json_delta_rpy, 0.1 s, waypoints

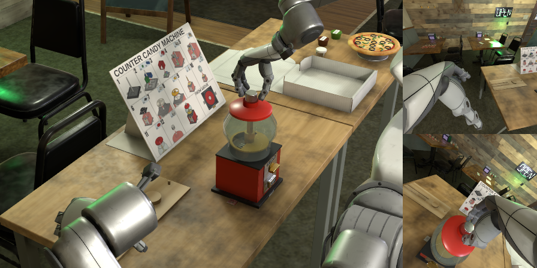R 541 -240 300, 3 4 -100, 100 7 3, 35, tips 14 25 134, 24 76 136, 7 76 135, -12 77 131. L 443 449 392, 8 -54 -84, -99 -14 0, 104, tips 9 10 133, 25 -112 135, 6 -113 135, -11 -113 131. Base. Camera -109 1046 1092, 45 -71 -54, -85 -53 0

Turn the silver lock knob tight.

{"right": {"position": {"x": -0.3, "y": -0.7, "z": 0.1}, "rotation": {"roll": 0.1, "pitch": 0.0, "yaw": -0.1}, "grip": 0.25, "thumb": {"thumb_x": 1.0, "thumb_y": 4.9, "thumb_z": 0.0}, "index": {"index_x": 0.0, "index_y": -4.7, "index_z": 0.0}, "middle": {"middle_x": 0.0, "middle_y": -5.0, "middle_z": 0.0}, "ring": {"ring_x": 0.0, "ring_y": -4.9, "ring_z": 0.0}}, "left": {"position": {"x": 0.1, "y": 0.1, "z": -0.1}, "thumb": {"thumb_x": 0.0, "thumb_y": -0.1, "thumb_z": 0.0}, "middle": {"middle_x": 0.0, "middle_y": 0.1, "middle_z": 0.0}}, "base": {"forward": -0.2, "left": 0.5, "turn_left": 0.0}}
